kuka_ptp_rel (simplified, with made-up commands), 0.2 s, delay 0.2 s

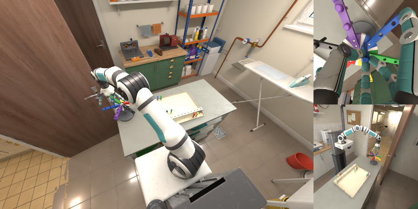R joints -24 50 63 0 68 33, 685 275 281, -1 -1 -100, 99 -16 -1, 11, tips 0 -14 144, 91 -29 145, 8 11 145, -8 11 145, -100 -32 140. Torso joints 842. Base. Camera 14 159 933, 58 -25 -78, -39 -92 0

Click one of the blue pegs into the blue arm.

PTP_REL {A1 -1.73, A2 5.13, A3 -9.38, A4 0.00, A5 4.23, A6 4.87}
GRIP(13.8)
